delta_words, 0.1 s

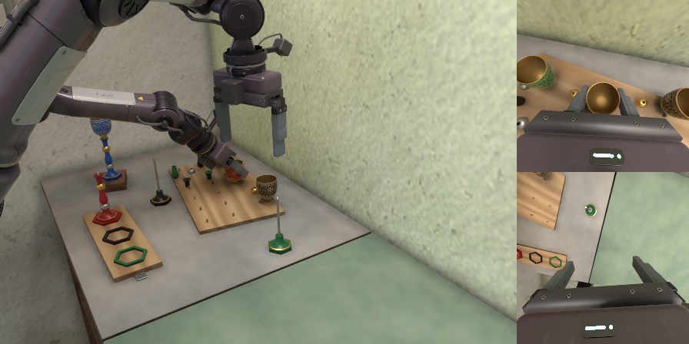R -31 295 772, 0 100 0, 76 0 -65, 110. L -91 535 1197, 53 74 40, 60 0 -80, 53. Base. Camera 1406, -3 42 91, 100 6 0

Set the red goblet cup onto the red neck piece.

R right 0 L left 1 up 26 close 5 B500500500
